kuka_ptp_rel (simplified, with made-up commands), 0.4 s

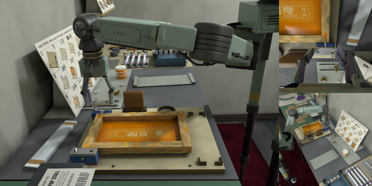R joints -64 109 86 88 71 94 -116, 743 166 98, 0 0 -100, 100 0 0, 69. Torso joints 586. Base. Camera 529 888 454, 9 -90 -42, -100 -7 -7

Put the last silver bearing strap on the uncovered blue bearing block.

PTP_REL {A1 -0.09, A2 -0.24, A3 0.28, A4 0.22, A5 0.22, A6 -0.33, A7 -0.01}
GRIP(60.5)
